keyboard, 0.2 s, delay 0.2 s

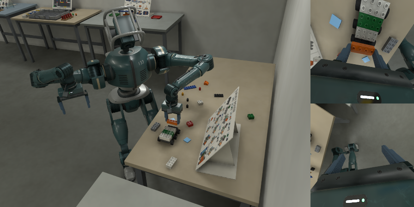R -443 691 982, 0 100 0, -94 0 -35, 110. L 36 910 1111, 1 100 1, -91 0 42, 62. Base. Camera 996, -4 58 82, 100 7 0

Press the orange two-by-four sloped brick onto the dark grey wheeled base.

L> x10
